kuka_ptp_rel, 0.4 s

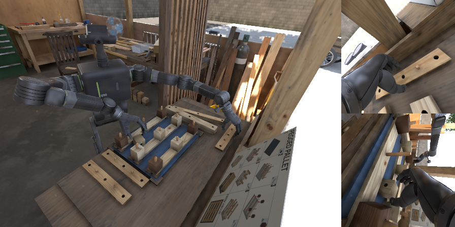R joints 120 23 -123 128 -154 38 -140, 421 38 93, 67 3 -74, -5 100 0, 58, tips 15 10 124, 21 83 126, 4 84 125, -12 84 122, -27 87 109. L joints 84 54 -71 48 69 -57 16, 643 557 64, 0 0 -100, -94 -35 0, 60, tips 15 -9 125, 21 -85 126, 4 -85 125, -12 -85 122, -28 -87 109. Torso joints 246. Base. Camera 1074 -198 726, -67 46 -58, 54 84 5

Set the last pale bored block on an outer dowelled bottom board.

R: PTP_REL {A1 -6.89, A2 1.10, A3 1.66, A4 -0.82, A5 -3.06, A6 2.58, A7 -2.98}
R: GRIP(50.6)
R: SET_thumb({thumb_x -0.1, thumb_y 5.7, thumb_z 0.0})
R: SET_index({index_x 0.0, index_y -4.7, index_z 0.0})
R: SET_middle({middle_x 0.0, middle_y -5.4, middle_z 0.7})
R: SET_ring({ring_x 0.0, ring_y -5.3, ring_z 0.0})
R: SET_little({little_x 0.0, little_y -4.9, little_z 0.0})
L: PTP_REL {A1 -0.14, A2 0.01, A3 -0.01, A4 -0.04, A5 0.05, A6 0.13, A7 -0.03}
L: GRIP(60.0)
SET_torso({t1 0.9})
